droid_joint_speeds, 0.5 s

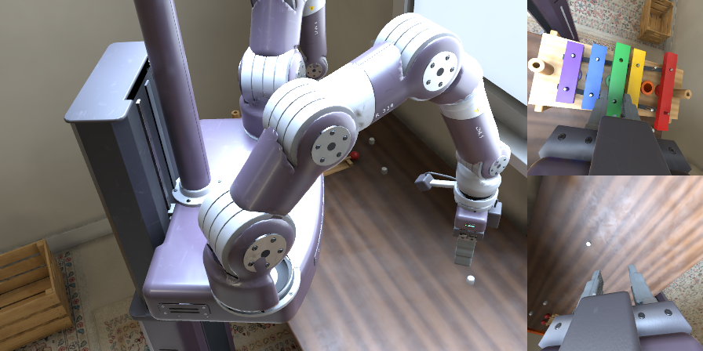R joints -33 40 23 91 0 26 47, 409 36 924, 0 0 -100, -26 -97 0, 48. L joints 78 31 44 106 111 -29 21, 10 434 887, -49 -10 -87, -46 88 16, 27. Torso joints 784. Base. Camera 188 -693 1743, -14 75 -65, 99 10 -10

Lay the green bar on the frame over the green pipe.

[0.00, 0.00, 0.00, 0.00, 0.00, 0.00, 0.00, 0.49, 0.00, 0.07, 0.05, -0.09, -0.06, 0.01, 0.07, 1.00, 0.000, 0.000, 0.000, 0.000]
